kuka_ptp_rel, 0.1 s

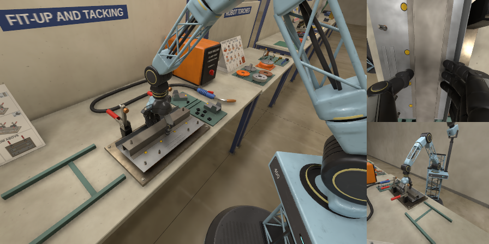R joints 31 37 1 106 -1 37 6, 617 -328 875, 0 0 -100, 81 -58 0, 68, tips 0 -47 176, 30 44 178, 0 44 178, -30 45 178. Torso joints 478. Base. Camera 472 284 1433, 4 -77 -64, -99 -10 5

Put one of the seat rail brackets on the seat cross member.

PTP_REL {A1 0.00, A2 -0.48, A3 0.00, A4 -0.04, A5 0.02, A6 0.51, A7 -0.02}
GRIP(67.6)
